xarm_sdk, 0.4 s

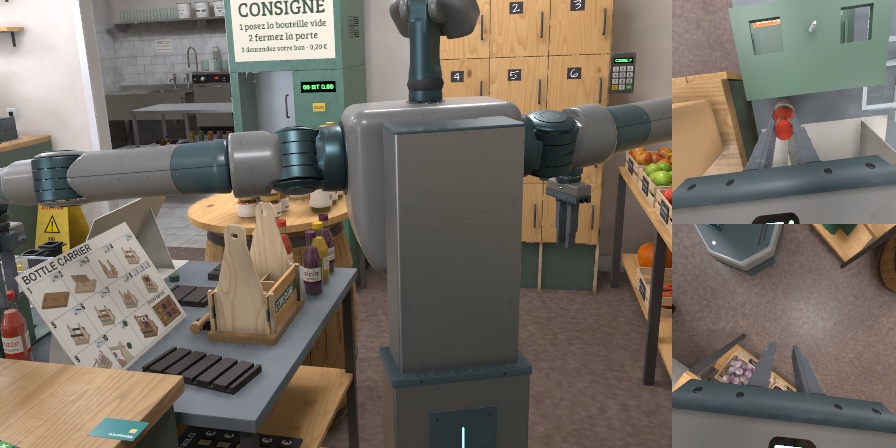R 491 -489 155, 0 0 -100, 98 20 0, 30. L 352 901 175, 0 0 -100, 94 -34 0, 29. Base. Camera -1143 300 724, 96 -10 -28, -12 -99 -5
right.set_servo_cartesian([491.2, -488.9, 154.7, -180.0, 0.2, 101.4])
right.set_gripper_position(199)
left.set_servo_cartesian([352.3, 901.4, 174.9, -179.8, 0.0, 69.8])
left.set_gripper_position(191)
base.move(0.0, 0.0, 0.0)

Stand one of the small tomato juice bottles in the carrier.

right.set_servo_cartesian([491.2, -489.1, 154.8, -180.0, 0.2, 101.4])
left.set_servo_cartesian([352.1, 901.6, 266.6, -180.0, -0.1, 69.9])
left.set_gripper_position(123)
base.move(0.1, 0.0, 0.0)
